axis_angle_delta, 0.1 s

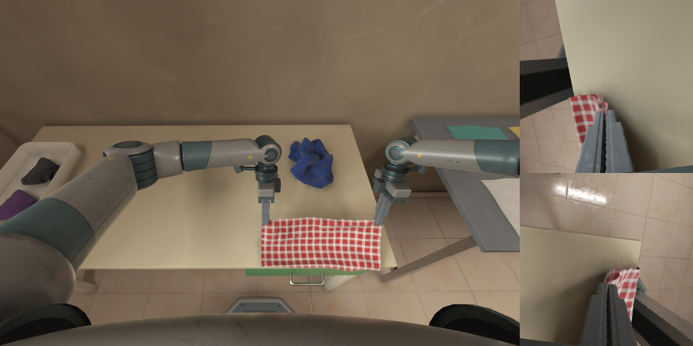R 435 -403 901, -44 1 -90, -90 0 44, 2. L 436 -19 900, -44 0 -90, 90 -1 -44, 2. Base. Head 0 55. Camera 128 -2 1623, 57 0 -82, 0 -100 0

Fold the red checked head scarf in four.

right position: 2.6 0.0 -2.4; rotation: -0.06 1.00 0.03 1.3; gripper: 0.1
left position: 2.6 0.0 -2.5; rotation: 0.04 1.00 0.00 1.6; gripper: 0.2
base: 0.0 0.0 0.0
head: 0.2 0.0
